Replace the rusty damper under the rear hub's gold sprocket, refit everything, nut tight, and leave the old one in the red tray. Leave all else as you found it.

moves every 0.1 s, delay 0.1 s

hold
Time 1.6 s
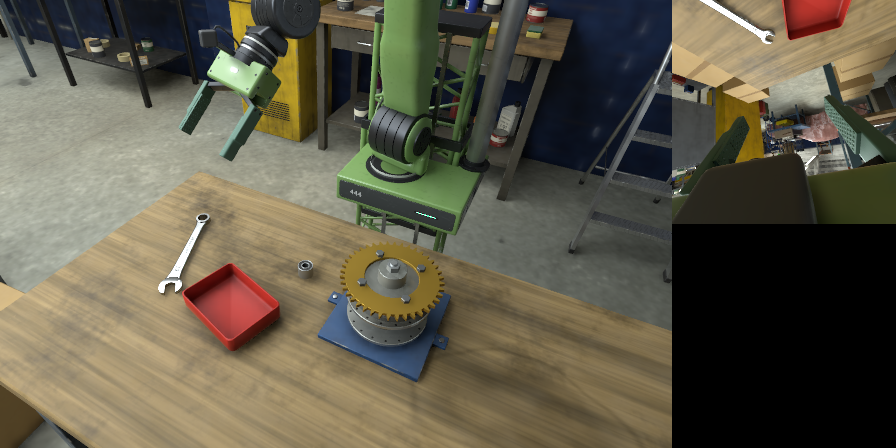C540 R448583400449568447574503433104e535461497

R500498500
R500493500e500493500
R500490500e499489499
R500493500e499491499
hold
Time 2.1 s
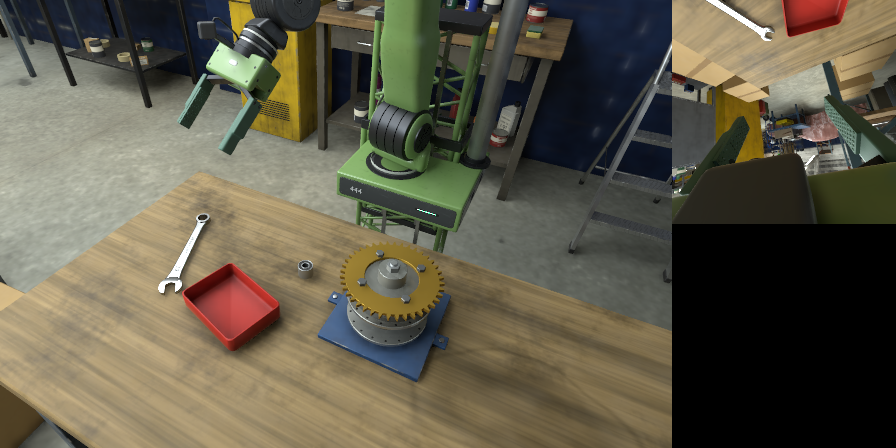C540 R448580400449568447574503433104e535458497

R500500500
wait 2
B500500501
B500500511
B500500528
B500500544
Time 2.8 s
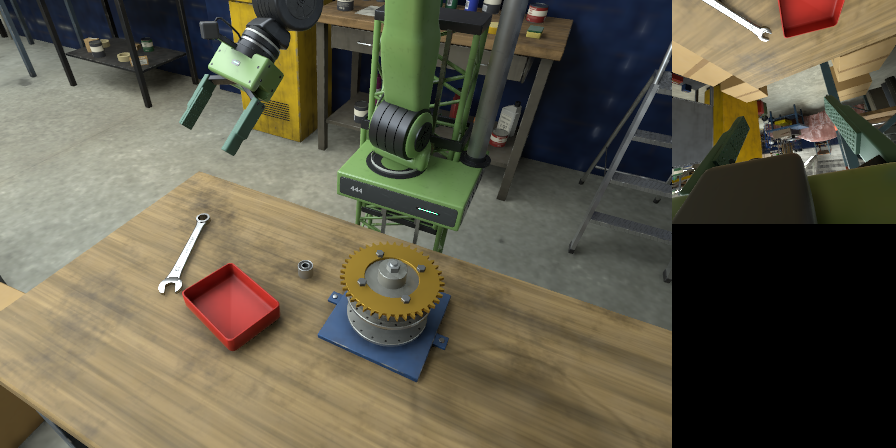C540 R451580397450568446576503435104e535457496

B500500553
B500500552
B500500542
B500500525
hold
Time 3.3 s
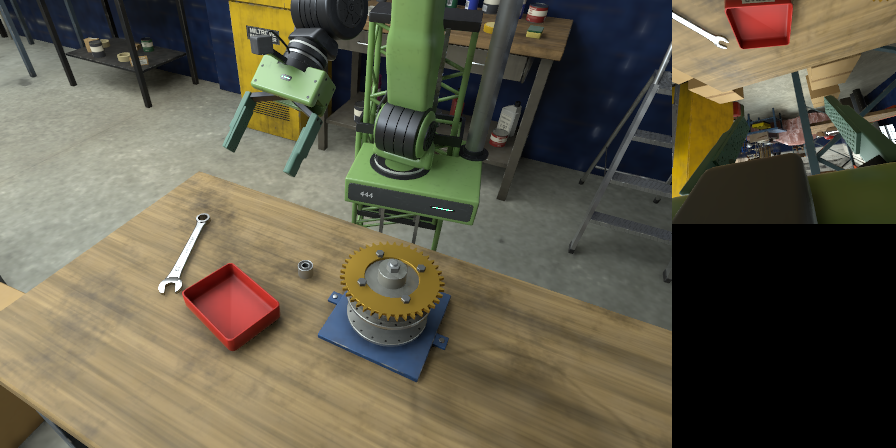C540 R474580382460568438586503449104e540457494

hold
hold
hold
hold
R503503497502498500460
R508506494504496500460
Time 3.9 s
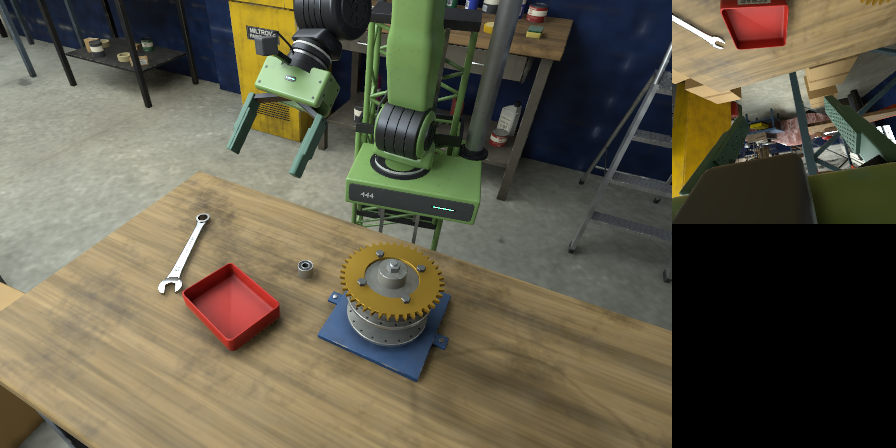C540 R475580381461568438586503450104e540457494

R512508490505493499460
R516510488507491499460
R519513486509489499460
R523515485510487499469
R525515485511486499500
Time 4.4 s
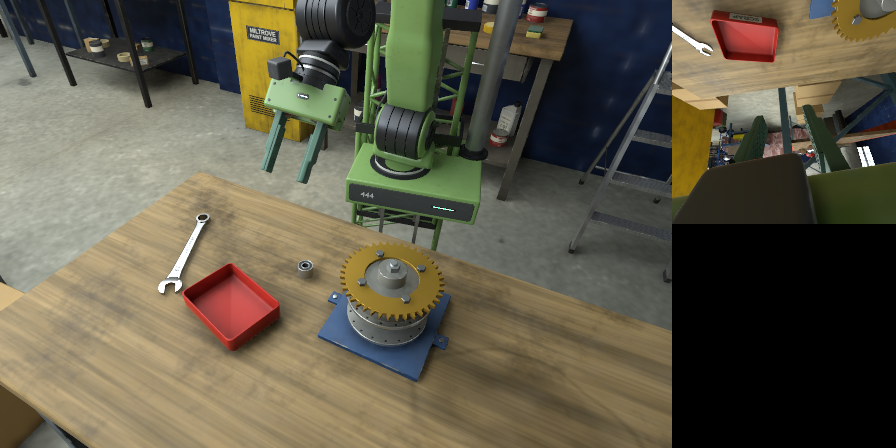C540 R483586375472577442593508465040e538458488

R525514486511486499500
R524514488511487499500
R524514489510487499500
R524514491510486499500
R523513493511486499500
